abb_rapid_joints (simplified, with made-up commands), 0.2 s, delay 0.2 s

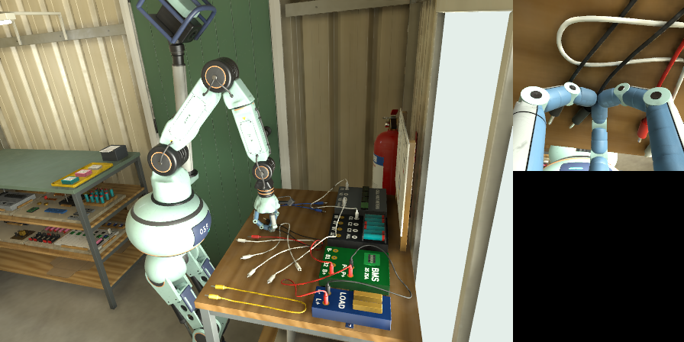R joints -4 29 132 -2 13 114, 341 28 0, -1 0 -100, -31 -95 0, 0, tips 0 -11 133, 7 4 132, -4 4 133. Torso joints 299. Base. Camera 714 -1020 711, -33 86 -39, 94 32 -9
MoveAbsJ [-4.5,29.3,131.6,-1.9,13.5,114.3], v10, fine, tool0;
g_MoveTo 0.4;
Set_thumb [0.0,-11.3,132.6];
Set_index [7.2,3.7,132.3];
Set_middle [-3.9,3.6,132.8];
Set_torso [298.9];
Set_base [0.0,0.0,0.0];

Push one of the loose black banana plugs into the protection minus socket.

MoveAbsJ [-4.6,27.8,131.9,-2.2,14.8,114.6], v50, fine, tool0;
g_MoveTo 0.0;
Set_thumb [0.0,-2.1,126.7];
Set_index [-3.9,-2.2,123.5];
Set_middle [7.0,-4.1,122.7];
Set_base [-0.2,-0.2,0.0];
